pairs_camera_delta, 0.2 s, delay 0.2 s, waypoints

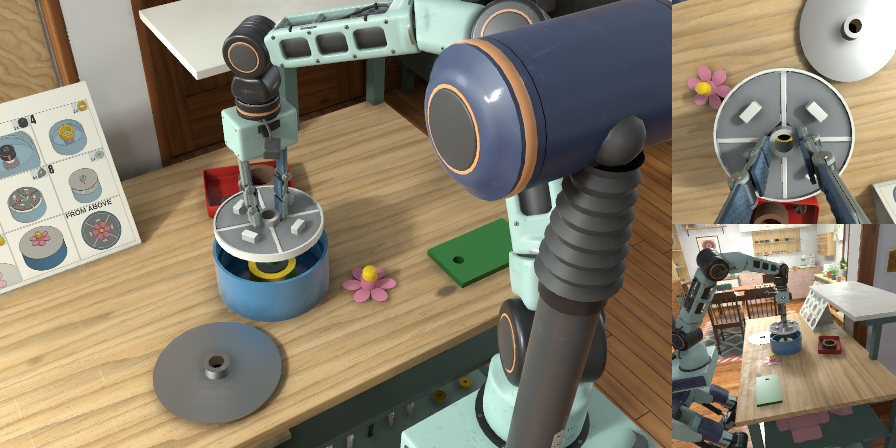R -108 -24 1227, 1 77 64, -85 34 -40, 34. Camera 932, -1 -76 -64

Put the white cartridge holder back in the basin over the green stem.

position x=-1 y=+1 z=+3 rotation rx=-0.1 ry=-0.1 rz=+0.0 grip=-34
